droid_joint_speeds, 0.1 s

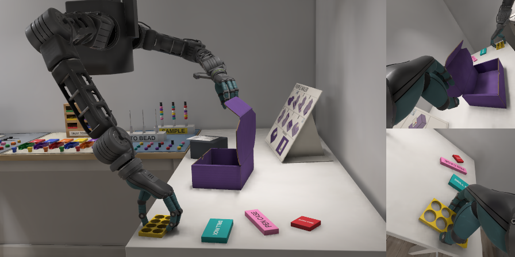R joints 64 93 -121 78 18 10 76, 328 -686 15, -1 0 -100, 99 -12 -1, 54, tips 15 11 124, 21 80 125, 4 80 125, -13 80 122. L joints 72 44 -95 116 49 -20 25, 462 -37 227, 17 -38 -91, -38 83 -42, 29, tips 15 -25 125, 21 -69 125, 4 -68 125, -13 -69 121. Torso joints 517. Base. Camera 565 -1689 422, -14 98 -17, 99 13 -5

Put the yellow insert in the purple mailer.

[0.01, 0.00, 0.00, -0.01, -0.02, 0.00, 0.02, 0.59, 0.000, 0.000, 0.000, 0.000, 0.000, 0.000, 0.000, 0.000, 0.000, 0.000, 0.000, 0.000, 0.01, -0.01, 0.00, -0.01, 0.01, 0.00, 0.00, 0.70, 0.000, 0.000, 0.000, 0.000, 0.000, 0.000, 0.000, 0.000, 0.000, 0.000, 0.000, 0.000, 0.000, 0.000, 0.000, 0.00]
